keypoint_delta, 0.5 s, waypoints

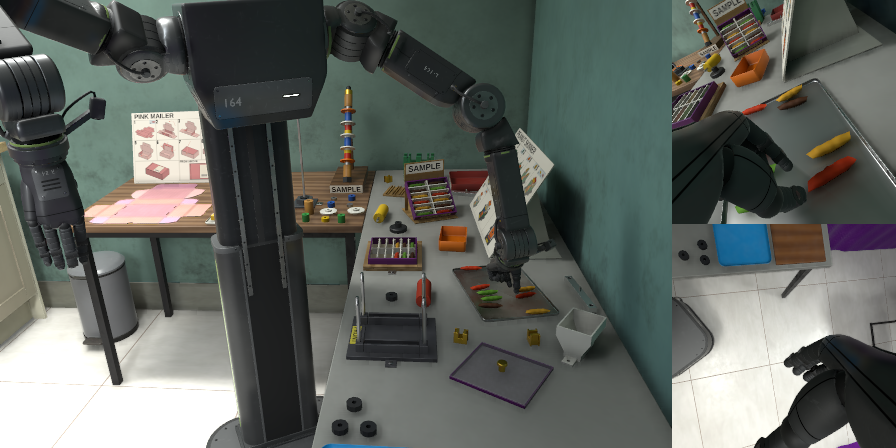R -377 271 710, -37 71 60, 37 71 -60, 81, tips 13 -10 103, 18 89 104, 3 90 105, -11 90 102, -24 88 86. L 386 674 1210, 25 97 7, 24 1 -97, 9, tips 13 -24 105, 13 -54 106, 5 -36 62, -8 -34 55, -18 -33 50. Base. Camera 716, -2 37 93, 100 6 0

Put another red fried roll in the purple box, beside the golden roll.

R500500500 L517522501501501496496501504t500500500i499500500m500500500r500500500l500500500 B500500500
